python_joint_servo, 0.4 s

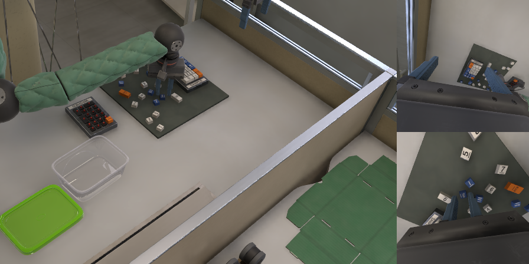R joints 52 24 -67 105 -122 103 117, 686 21 41, 0 0 -100, -72 -69 0, 25. L joints 85 47 -79 98 87 -97 50, 820 259 286, 0 0 -100, 0 -100 0, 110. Torso joints 662. Camera 1389 -927 1088, -35 60 -72, 78 61 13
right.servo_j([0.915, 0.421, -1.169, 1.834, -2.134, 1.791, 2.035])
right.gripper.move(0.025)
left.servo_j([1.491, 0.823, -1.384, 1.709, 1.527, -1.701, 0.878])
left.gripper.move(0.110)
torso.move(0.662)

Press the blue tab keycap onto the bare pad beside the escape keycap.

right.servo_j([0.906, 0.424, -1.181, 1.825, -2.149, 1.774, 2.021])
right.gripper.move(0.017)
